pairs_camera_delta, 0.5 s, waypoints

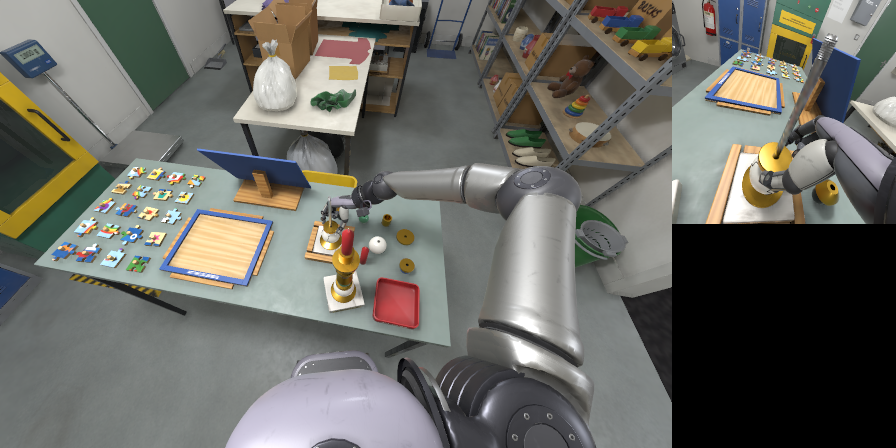R -15 4 680, -30 81 50, -80 -50 33, 25, tips 12 12 104, 12 63 105, 5 37 57, -8 34 51. Base. Head -5 57. Camera 679, 0 -55 -84

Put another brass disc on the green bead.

position x=+0 y=-58 z=-89 rotation rx=+0.0 ry=+0.0 rz=+0.0 grip=-15 thumb thumb_x=+0 thumb_y=+8 thumb_z=-1 index index_x=+1 index_y=-10 index_z=-2 middle middle_x=+0 middle_y=+1 middle_z=-4 ring ring_x=+0 ring_y=+1 ring_z=-3 | base forward=+0 left=+0 turn_left=+0.0 | head pan=+0.1 tilt=-0.2
